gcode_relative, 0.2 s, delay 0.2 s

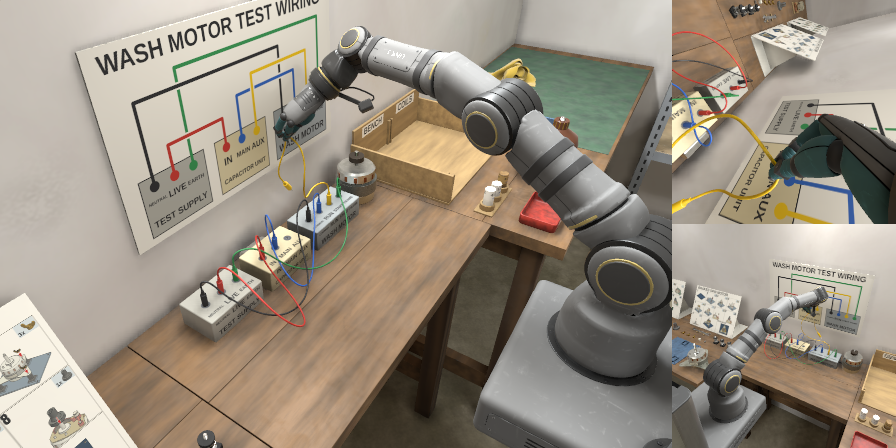R 690 -54 301, 55 -9 -83, 16 99 0, 0, tips 11 34 106, 15 41 105, 3 40 106. Base. Camera 109 621 742, 46 -66 -60, -83 -56 0

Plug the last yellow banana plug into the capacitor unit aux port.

G4 P0
